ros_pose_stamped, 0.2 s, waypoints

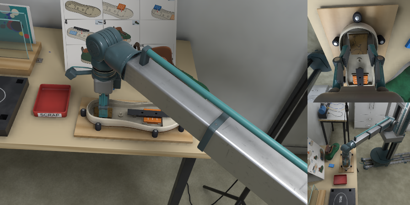R 755 541 855, 0 0 -100, 98 -17 0, 43. Camera 117 595 1509, 68 -22 -69, -20 -97 12
pose: {position: {x: 0.7550, y: 0.5411, z: 0.8547}, orientation: {x: 0.766, y: 0.643, z: 0.001, w: 0.000}}
gripper: {position: 0.0433}

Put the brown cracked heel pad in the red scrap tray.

pose: {position: {x: 0.7551, y: 0.5421, z: 0.8492}, orientation: {x: 0.766, y: 0.643, z: 0.001, w: 0.000}}
